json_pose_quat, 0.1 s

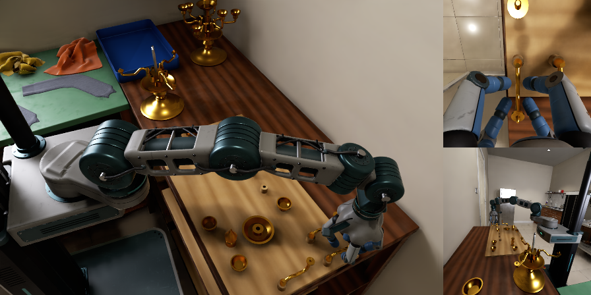R 655 -377 68, 0 0 -100, 63 77 0, 34, tips 0 -26 157, 26 0 157, 0 27 157, -26 0 158. Base. Camera 223 -656 853, 24 65 -72, 94 -35 -1
{"arm": {"position": [0.655, -0.377, 0.068], "rotation": [0.001, -0.336, -0.942, 0.001], "gripper": 0.034, "thumb": [0.000, -0.026, 0.157], "index": [0.026, 0.000, 0.157], "middle": [0.000, 0.027, 0.157], "ring": [-0.026, 0.000, 0.158]}, "base": [0.000, 0.000, 0.000]}

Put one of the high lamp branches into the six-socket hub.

{"arm": {"position": [0.655, -0.377, 0.055], "rotation": [-0.002, -0.336, -0.942, 0.001], "middle": [0.000, 0.026, 0.157]}}
